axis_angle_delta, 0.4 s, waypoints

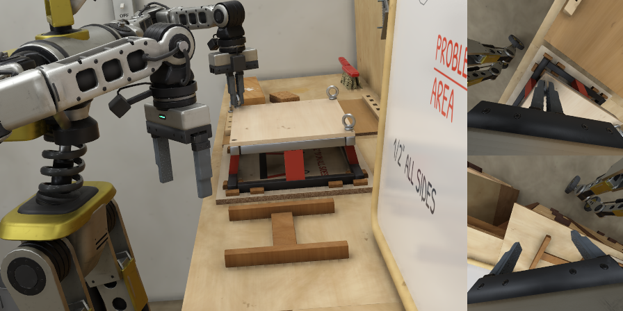R 360 -301 163, 0 0 -100, -77 64 0, 99. L 284 376 140, 0 0 -100, 84 54 0, 7. Base. Camera 693 -1250 492, -25 93 -28, 97 23 -10

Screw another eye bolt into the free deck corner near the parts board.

right position: 0.0 0.0 0.0; rotation: -0.12 0.08 0.99 0.7; gripper: 10.0
left position: 0.0 0.0 0.0; rotation: 0.00 0.00 -1.00 16.4; gripper: 0.0
base: 0.0 0.0 0.0
